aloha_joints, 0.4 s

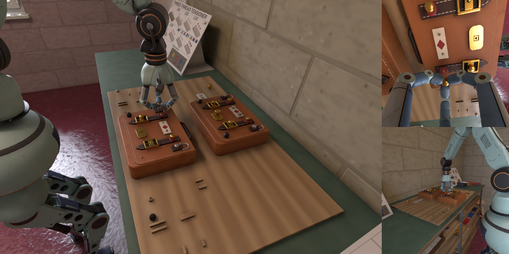R joints 38 20 112 7 42 -163, 343 -273 106, 0 0 -100, -51 86 0, 9, tips 0 -13 131, 11 6 131, -11 6 131. Torso joints 279. Base. Camera 22 -775 503, 52 57 -63, 75 -66 3
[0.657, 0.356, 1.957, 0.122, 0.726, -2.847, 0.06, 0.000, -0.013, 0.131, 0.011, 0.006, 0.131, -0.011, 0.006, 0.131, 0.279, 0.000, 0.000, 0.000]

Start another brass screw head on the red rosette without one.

[0.656, 0.388, 1.955, 0.126, 0.696, -2.851, 0.00, 0.000, -0.007, 0.127, 0.002, 0.000, 0.125, -0.002, 0.001, 0.125, 0.279, 0.000, 0.000, 0.000]
